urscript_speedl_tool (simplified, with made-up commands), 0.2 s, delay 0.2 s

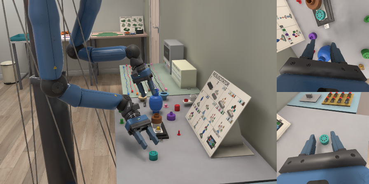R 31 561 989, 49 51 -71, -82 1 -57, 47. L 38 476 1343, 33 94 -11, -85 34 41, 48. Base. Camera 623, -1 33 94, 100 3 0

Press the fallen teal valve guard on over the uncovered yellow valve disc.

right: speedl(in_tool([0.020, 0.000, 0.021, -0.04, -0.52, 0.32]), a=5)
right: rq_move(127)
left: speedl(in_tool([0.000, 0.000, 0.000, 0.00, 0.00, 0.00]), a=5)
left: rq_move(125)
set_base([0.000, 0.000, 0.00])
